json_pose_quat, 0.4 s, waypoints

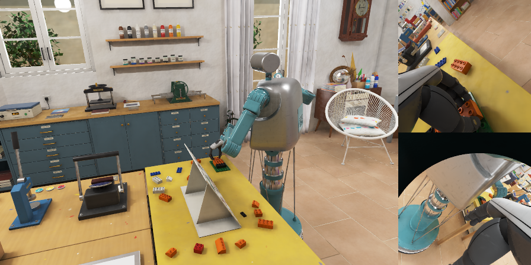R 102 -399 290, 1 0 -100, 0 100 0, 96, tips 15 -12 123, 21 106 124, 4 106 125. L 342 201 31, -1 1 -100, -73 -69 0, 27, tips 16 -25 124, 21 -67 125, 4 -67 125. Base. Camera -359 1590 756, 48 -81 -33, -87 -50 -5
{"right": {"position": [0.102, -0.399, 0.290], "rotation": [0.003, 0.000, 1.000, 0.000], "gripper": 0.096, "thumb": [0.015, -0.012, 0.123], "index": [0.021, 0.106, 0.124], "middle": [0.004, 0.106, 0.125]}, "left": {"position": [0.342, 0.201, 0.031], "rotation": [0.002, -0.918, 0.397, 0.009], "gripper": 0.027, "thumb": [0.016, -0.025, 0.124], "index": [0.021, -0.067, 0.125], "middle": [0.004, -0.067, 0.125]}, "base": [0.000, 0.000, 0.000]}

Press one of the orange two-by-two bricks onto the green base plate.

{"right": {"position": [0.102, -0.398, 0.290]}, "left": {"position": [0.342, 0.201, 0.019], "rotation": [0.003, -0.918, 0.397, 0.011], "gripper": 0.010, "thumb": [0.019, -0.052, 0.115], "index": [0.020, -0.051, 0.120], "middle": [0.004, -0.057, 0.121]}}
